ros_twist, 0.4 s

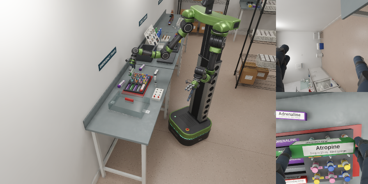R 661 -399 144, 7 -8 -99, -72 -70 1, 125, tips 0 -71 146, 12 72 147, -12 71 147. L 529 430 318, 86 40 -33, -31 -11 -94, 126, tips 0 75 145, 12 -74 147, -12 -74 147. Base. Camera 1481 1421 1364, -35 -71 -61, -89 45 -2

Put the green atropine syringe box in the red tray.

right_twist: {linear: {x: 0.103, y: 0.212, z: -0.038}, angular: {x: 0.01, y: 0.00, z: 0.02}}
right_gripper: {position: 0.110}
right_thumb: {thumb_x: 0.000, thumb_y: 0.000, thumb_z: 0.000}
right_index: {index_x: 0.000, index_y: 0.000, index_z: 0.000}
right_middle: {middle_x: 0.000, middle_y: 0.000, middle_z: 0.000}
left_twist: {linear: {x: 0.000, y: 0.000, z: 0.000}, angular: {x: 0.00, y: 0.00, z: 0.00}}
left_gripper: {position: 0.126}
left_thumb: {thumb_x: 0.000, thumb_y: 0.000, thumb_z: 0.000}
left_index: {index_x: 0.000, index_y: 0.000, index_z: 0.000}
left_middle: {middle_x: 0.000, middle_y: 0.000, middle_z: 0.000}
cmd_vel: {linear: {x: 0.000, y: 0.000}, angular: {z: 0.000}}
